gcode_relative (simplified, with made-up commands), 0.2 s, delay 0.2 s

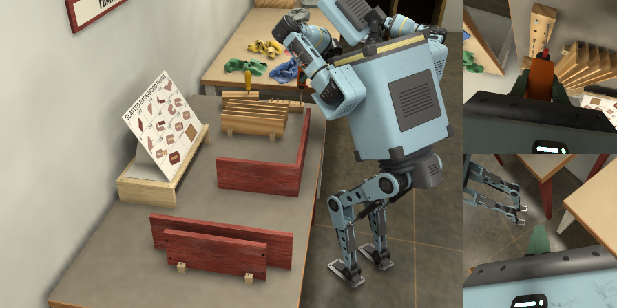R 488 -349 176, -19 61 -77, 96 29 0, 0. L 451 100 191, 46 45 -77, -70 71 -1, 42. Base. Camera -1150 1452 1117, 72 -42 -55, -52 -85 -3

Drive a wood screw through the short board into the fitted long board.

T1 G91 G1 X0.0 Y0.0 Z0.0 A0.0 B0.0 C0.0 S0.1
T2 G91 G1 X-0.2 Y0.3 Z13.2 A0.0 B0.0 C0.0 S31.7
